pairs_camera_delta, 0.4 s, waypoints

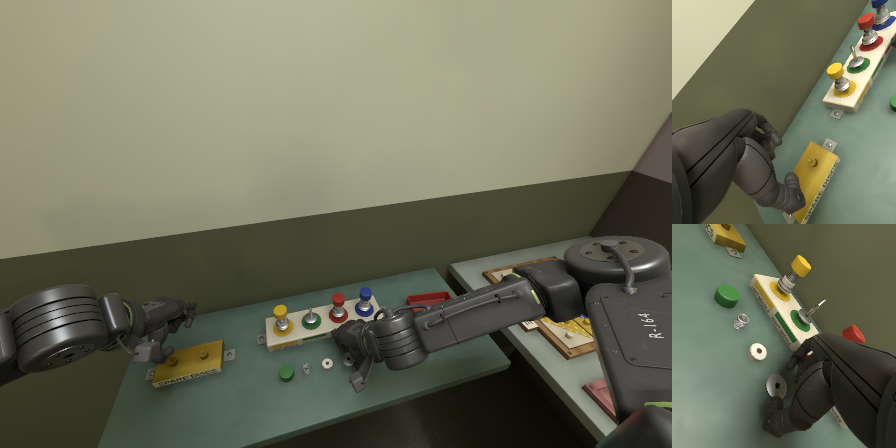R 26 280 559, 0 82 57, -62 -45 65, 24, tips 13 14 91, 13 64 92, 5 37 62, -8 34 56, -18 33 51. L -273 203 466, 0 83 56, -14 56 -82, 24, tips 13 -14 91, 14 -65 92, 5 -37 62, -8 -34 55, -18 -32 50. Base. Camera 1316, 0 -83 -56

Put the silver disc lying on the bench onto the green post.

R: position x=+0 y=+10 z=+7 rotation rx=+0.0 ry=+0.7 rz=+0.5 grip=-1 thumb thumb_x=+0 thumb_y=+0 thumb_z=+0 index index_x=+0 index_y=+0 index_z=+0 middle middle_x=+0 middle_y=+0 middle_z=+0 ring ring_x=+0 ring_y=+0 ring_z=-1 little little_x=+0 little_y=+0 little_z=+0 | L: position x=+0 y=+0 z=-1 rotation rx=-0.1 ry=-0.4 rz=+0.0 grip=+1 thumb thumb_x=+0 thumb_y=+0 thumb_z=+0 index index_x=+0 index_y=+0 index_z=+0 middle middle_x=+0 middle_y=+0 middle_z=+0 ring ring_x=+0 ring_y=+0 ring_z=+0 little little_x=+0 little_y=+0 little_z=-1 | base forward=+0 left=+0 turn_left=+0.0
